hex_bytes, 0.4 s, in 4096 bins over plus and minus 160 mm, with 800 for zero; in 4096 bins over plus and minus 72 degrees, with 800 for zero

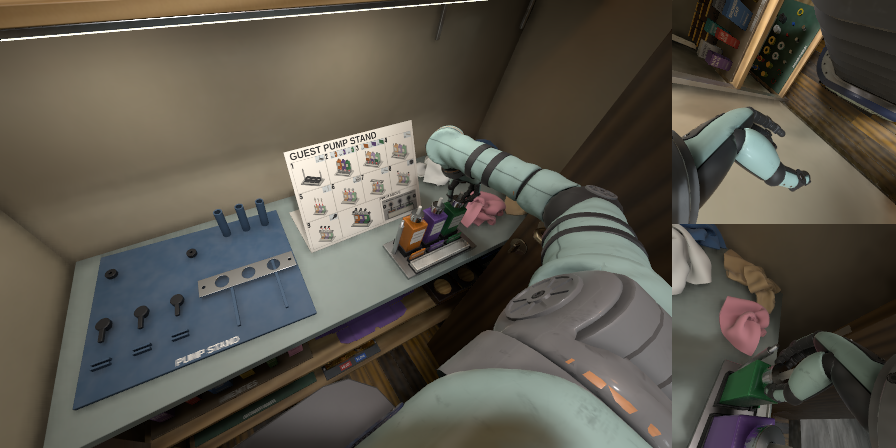R 351 501 559, 0 100 0, 100 0 4, 27, tips 13 19 104, 20 57 105, 5 59 106. L -288 870 -236, 5 85 -53, 41 -50 -76, 39, tips 13 -4 104, 12 -75 105, 6 -36 62. Base. Head -31 46. Camera 1482, 1 74 67, 100 -2 0

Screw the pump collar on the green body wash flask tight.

7FB7FF7F98028027BDAAA7EB76182280984680E80286781B800800800800800800835800800800800800800800800800800800800800800
